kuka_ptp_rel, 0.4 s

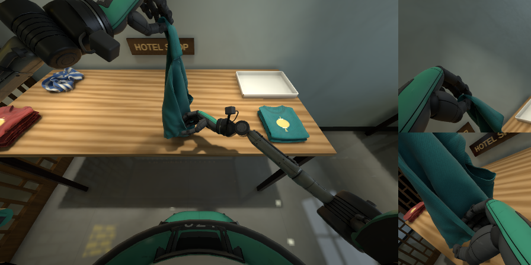R joints 24 31 -41 102 90 -33 22, 444 64 921, -28 91 -30, 96 29 2, 38, tips 15 21 124, 21 74 125, 4 74 125, -13 75 121, -28 76 109. L joints 55 61 -36 132 37 -34 45, 510 82 1223, 66 -47 -58, -48 34 -81, 0, tips 17 -46 121, 23 -60 125, 5 -56 124, -13 -53 122, -27 -55 109. Torso joints 277. Base. Head 0 48. Camera 117 0 1323, 60 0 -80, 0 -100 0

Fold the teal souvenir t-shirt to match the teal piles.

R: GRIP(31.3)
R: SET_thumb({thumb_x 1.2, thumb_y 9.3, thumb_z -1.0})
R: SET_index({index_x 0.0, index_y -4.2, index_z -1.0})
R: SET_middle({middle_x 0.0, middle_y -2.0, middle_z 0.1})
R: SET_ring({ring_x 0.0, ring_y -5.2, ring_z 0.0})
R: SET_little({little_x -0.1, little_y -6.2, little_z 0.0})
